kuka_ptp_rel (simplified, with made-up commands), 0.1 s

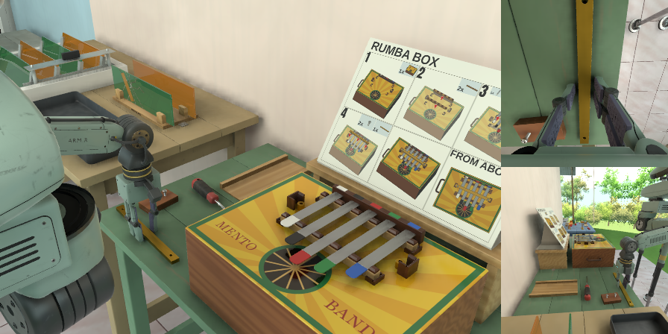R joints -100 100 104 104 -97 -74 -90, 546 382 20, 0 0 -100, -100 4 0, 32. Torso joints 607. Base. Camera 105 -510 737, 57 66 -50, 75 -66 0

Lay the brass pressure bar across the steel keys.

GRIP(0.3)
